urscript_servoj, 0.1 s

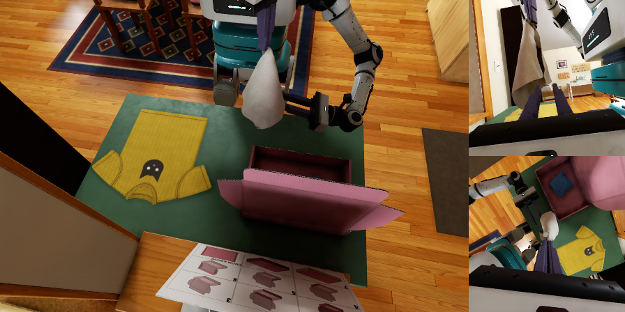R joints 141 -14 -107 50 -33 102 7, 384 105 437, 0 0 -100, 82 -57 0, 2. L joints -3 45 -9 98 151 -77 -97, 363 162 208, 4 -96 27, -100 -4 0, 31. Torso joints 327. Base. Camera 968 180 903, -46 -15 -87, -22 97 -5
servoj([2.4632, -0.2499, -1.8734, 0.8681, -0.5831, 1.7805, 0.1251]) # right
rq_move(251) # right
servoj([-0.0546, 0.7849, -0.1499, 1.7166, 2.6298, -1.3473, -1.6898]) # left
rq_move(194) # left
set_torso([0.327])
set_base([0.000, 0.000, 0.0000])

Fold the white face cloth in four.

servoj([2.4634, -0.2499, -1.8735, 0.8680, -0.5831, 1.7805, 0.1240]) # right
rq_move(254) # right
